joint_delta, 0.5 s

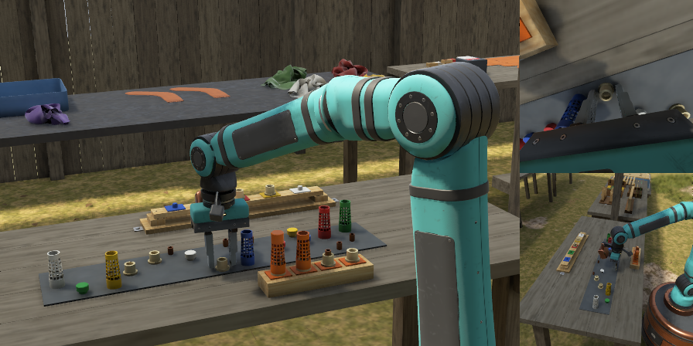R joints -26 1 112 0 68 26, 581 254 24, 0 0 -100, 0 100 0, 34. Camera -786 497 634, 93 -22 -30, -24 -97 -3

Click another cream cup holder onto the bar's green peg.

R508511478500512492466
